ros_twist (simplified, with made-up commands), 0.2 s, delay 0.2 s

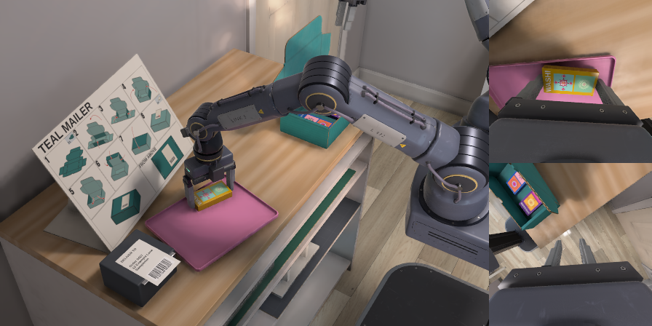R 578 -308 186, 0 25 -97, 86 -50 -12, 34. L 584 381 20, 0 0 -100, -40 -92 1, 102. Base. Camera -83 1233 1040, 42 -63 -65, -83 -55 0

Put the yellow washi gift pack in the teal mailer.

right_twist: {linear: {x: 0.000, y: 0.000, z: 0.000}, angular: {x: 0.00, y: 0.00, z: 0.00}}
right_gripper: {position: 0.034}
left_twist: {linear: {x: 0.001, y: -0.002, z: 0.001}, angular: {x: -0.01, y: 0.02, z: 0.00}}
left_gripper: {position: 0.096}
cmd_vel: {linear: {x: 0.000, y: 0.000}, angular: {z: 0.00}}
